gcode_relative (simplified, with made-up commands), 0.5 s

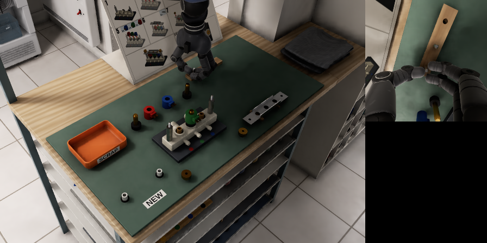R 883 -216 23, 1 -6 -100, -98 -22 1, 3, tips 0 -14 158, 15 13 160, -15 9 159. Base. Camera 297 534 785, 44 -54 -72, -75 -66 4

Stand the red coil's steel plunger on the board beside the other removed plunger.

G91 G1 X0.3 Y0.1 Z16.3 A0.0 B0.0 C0.0 S10.3
M100 (thumb) 0.0 -2.9 0.4
M100 (middle) 0.0 1.0 -0.2
